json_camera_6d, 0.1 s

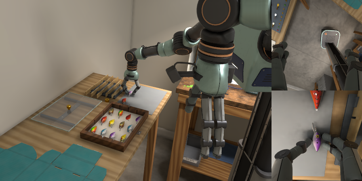R -32 8 1591, -6 89 46, -95 -20 25, 24, tips 0 -21 145, 12 20 146, -12 20 147. L 129 72 535, -6 88 46, -9 -47 88, 126, tips 0 75 145, 12 -74 147, -12 -74 147. Base. Camera 763, 7 -88 -46
{"right": {"position": [-0.032, 0.008, 1.591], "rotation": [-0.309, 0.419, -0.854, -0.949, -0.196, 0.247], "gripper": 0.024, "thumb": [0.000, -0.021, 0.145], "index": [0.012, 0.020, 0.146], "middle": [-0.012, 0.020, 0.147]}, "left": {"position": [0.129, 0.072, 0.535], "rotation": [-0.994, -0.015, -0.110, -0.090, -0.466, 0.880], "gripper": 0.126, "thumb": [0.000, 0.075, 0.145], "index": [0.012, -0.074, 0.147], "middle": [-0.012, -0.074, 0.147]}, "base": [0.000, 0.000, 0.000]}

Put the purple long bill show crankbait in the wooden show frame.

{"right": {"position": [-0.032, 0.008, 1.591], "rotation": [-0.308, 0.420, -0.854, -0.949, -0.197, 0.246], "gripper": 0.019, "thumb": [0.000, -0.017, 0.145], "index": [0.012, 0.016, 0.146], "middle": [-0.012, 0.015, 0.147]}, "left": {"position": [0.130, 0.072, 0.535], "rotation": [-0.994, -0.014, -0.109, -0.090, -0.467, 0.880], "gripper": 0.126, "thumb": [0.000, 0.075, 0.145], "index": [0.012, -0.074, 0.147], "middle": [-0.012, -0.074, 0.147]}, "base": [0.000, 0.000, 0.000]}
